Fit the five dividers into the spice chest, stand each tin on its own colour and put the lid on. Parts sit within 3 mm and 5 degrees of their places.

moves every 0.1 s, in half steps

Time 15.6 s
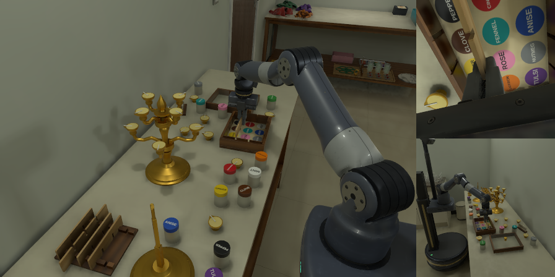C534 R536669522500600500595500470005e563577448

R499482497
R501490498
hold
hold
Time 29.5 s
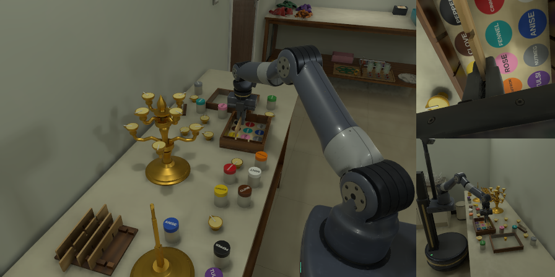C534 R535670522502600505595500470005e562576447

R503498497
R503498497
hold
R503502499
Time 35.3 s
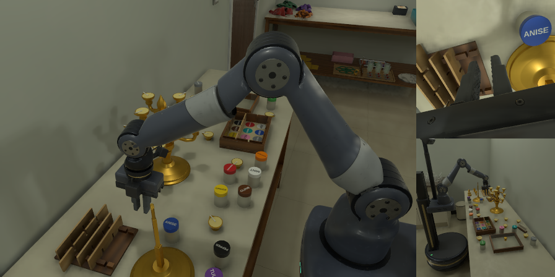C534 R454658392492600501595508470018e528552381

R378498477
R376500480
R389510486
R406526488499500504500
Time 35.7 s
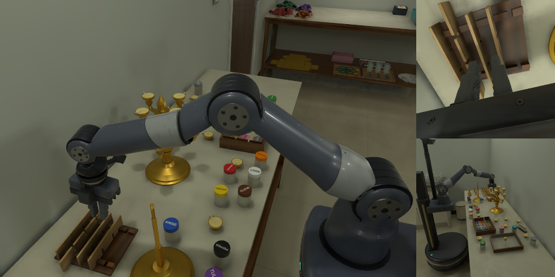C534 R427659388491600500595509470018e512573380

R431536494
R464538498
R487526501
R497512501
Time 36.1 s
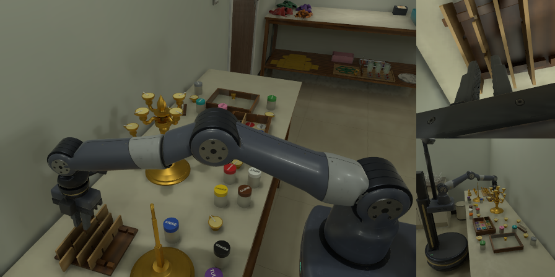C534 R417666386489599499595510470018e505588379

hold
hold
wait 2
R503498503
hold
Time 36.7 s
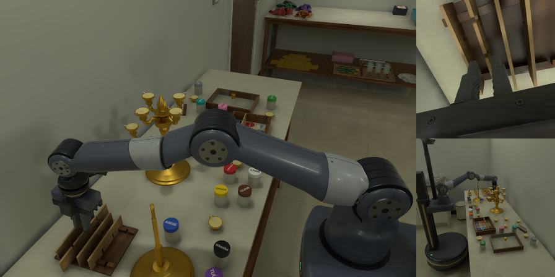C534 R417667387489599499595510470018e505588379

R503498503
hold
hold
hold
R503522503503500499500
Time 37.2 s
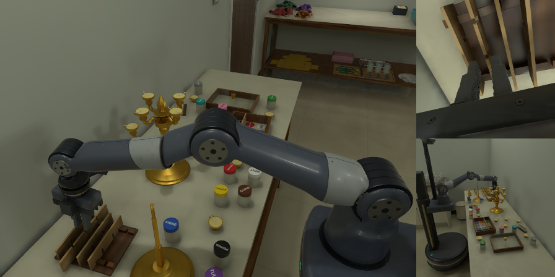C534 R417667387489599500595511470018e505588380

R502544505504500500500
R503550503
R504540501
R504524500
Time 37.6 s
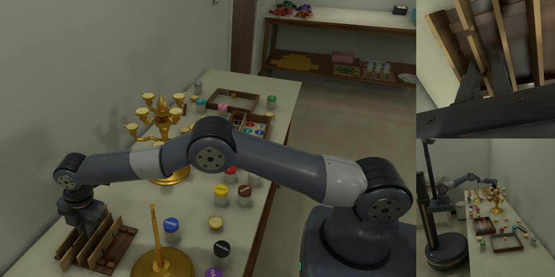C534 R417678388490599501595510470018e504593379

R502506501
hold
R502498501500500500482
hold
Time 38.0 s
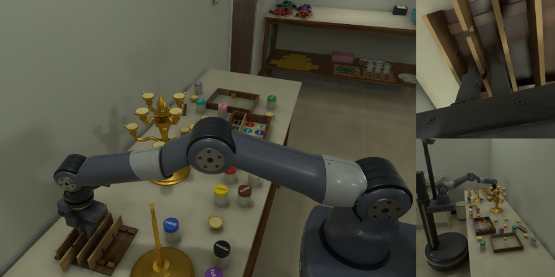C534 R417678387489599501595511470012e504593379

hold
hold
hold
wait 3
R504472500
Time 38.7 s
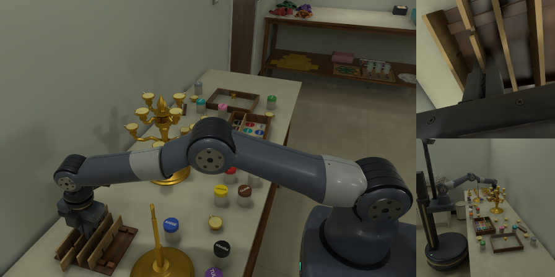C534 R417678387489599501595511470004e504593379

R509442499
R513408499
R523394501
R555420509
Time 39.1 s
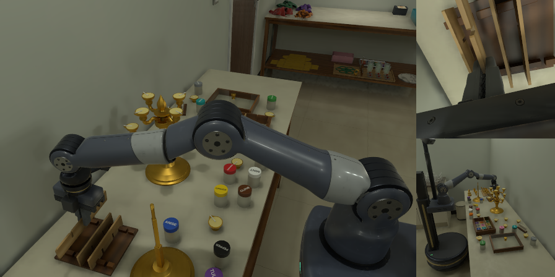C534 R420660387489599502595511470004e508581379

R588462518
R608482526
R619492531499500497500
R626500536
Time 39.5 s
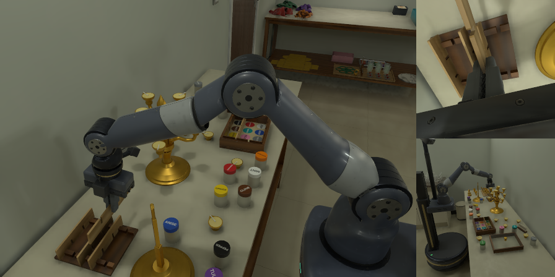C534 R438655391489599501595511470004e523558381

R625500542500500496500
R626500546
R622500551500500496500
R619500557
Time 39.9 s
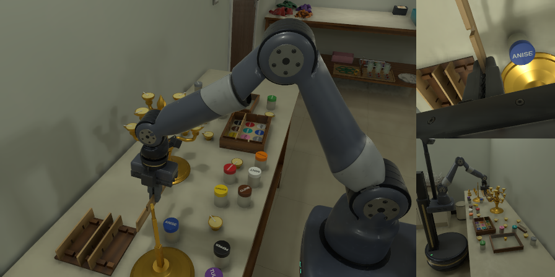C534 R465655400490600501595509470004e538544385

R615500562500500496500
R615500568
R609500572499500497500
R604500579499500497500
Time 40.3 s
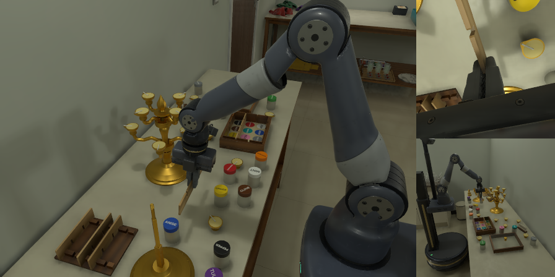C534 R493655416492600500595507470004e552537390

R598500584500500496500
R593500589
R590500597500500496500
R584498601
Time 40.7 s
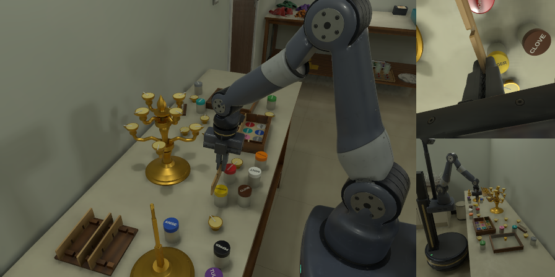C534 R512655432494600500595506470004e561535398

R577498604
R574500612501500496500
R567500613500500496500
R558500618
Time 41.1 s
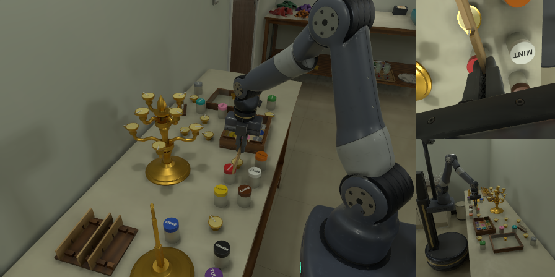C534 R528655455496600500595504470004e566538409

R551500620501500496500
R548500623501500496500
R543498623
R538498625501500498500
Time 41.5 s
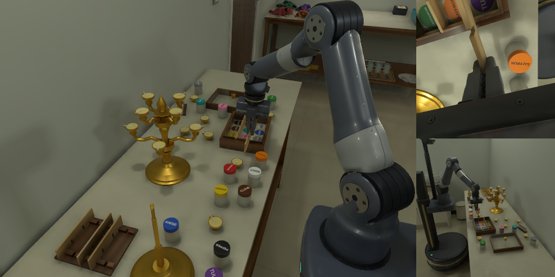C534 R541655485498600499595502470004e569546423

R532500625
R527502621501500498500
R522504606
R515508581501500498500
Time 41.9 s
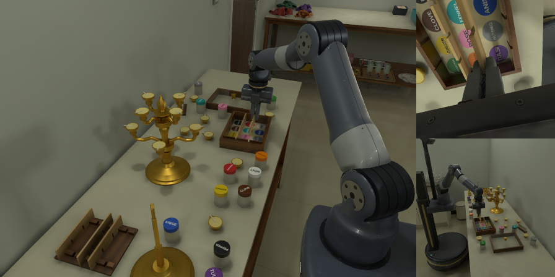C534 R546656508499600499595501470004e570560439

R511514554
R504514527
hold
R500498500
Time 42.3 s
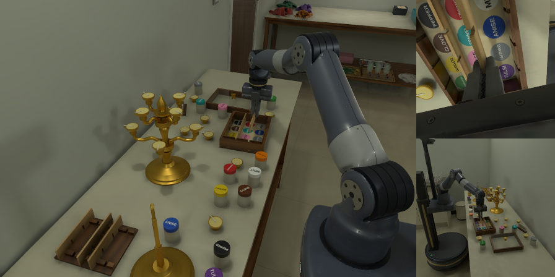C534 R548659518500600498595500470004e570567444

hold
R501498498
hold
hold
R498498495
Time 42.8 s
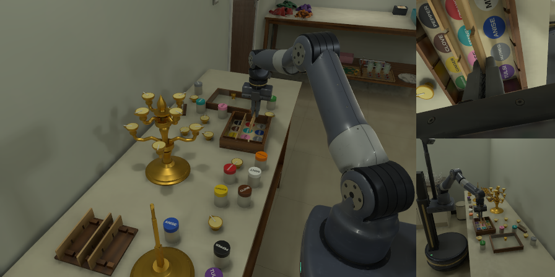C534 R548658518500600499595500470004e570567444

hold
hold
hold
R499522497
R499542497502500501500
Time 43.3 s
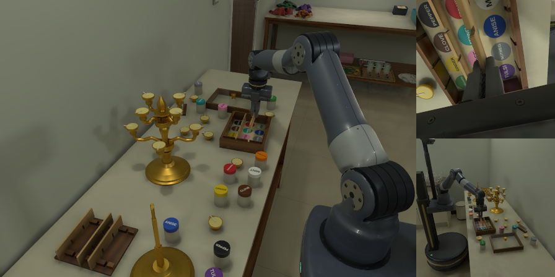C534 R548660518500600499595500470004e570567445

R498538499
R499520497
R499510497
R501508498
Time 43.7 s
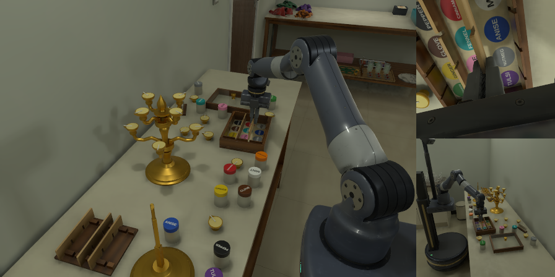C534 R547666518499600500595500470004e569569446

R503504499
hold
R505504498
hold
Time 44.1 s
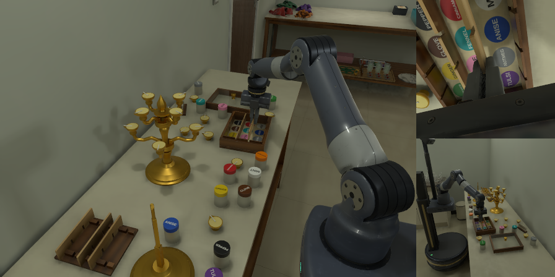C534 R548666518499600500595501470004e570569446

R508504497
hold
R504506500
R504506500
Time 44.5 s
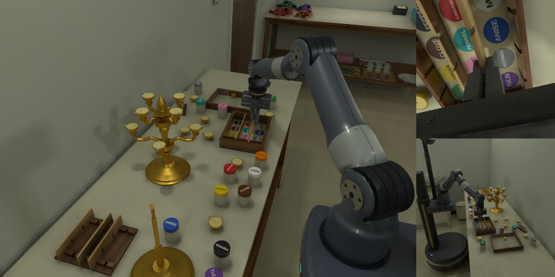C534 R548667518499600500595501470004e570570446

hold
hold
hold
R503504499503500497500
R503506499508500497500
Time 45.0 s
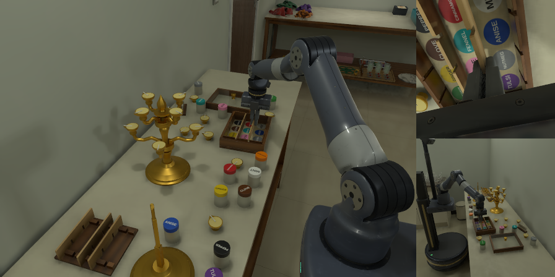C534 R548668518499600500595501470004e570570446

R500504494
R499500491
R500502494498500499500
R500506496496500500500
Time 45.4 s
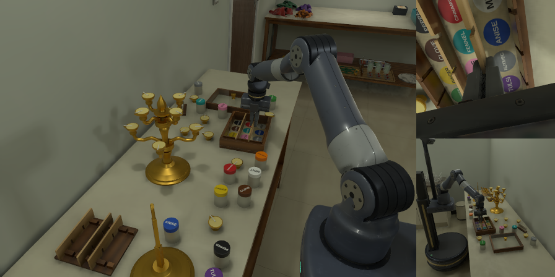C534 R548669518500600503595501470004e569569445

R501514498493500501500
R501522498
R502526501
R502526501
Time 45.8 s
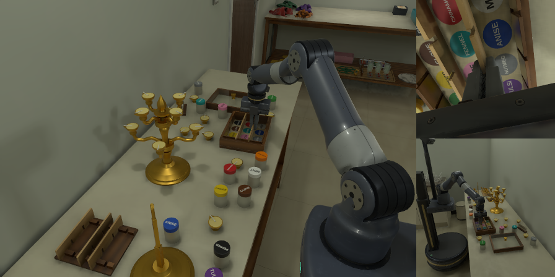C534 R548674518500600500595500470004e569573448

R501522498
R501516498
R501506498
R501504498
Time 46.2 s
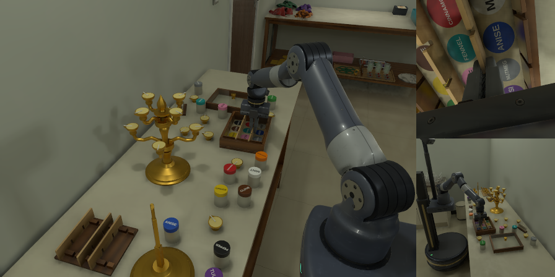C534 R548677518499600500595501470004e569574449

hold
hold
R501504498500500500511
hold
hold
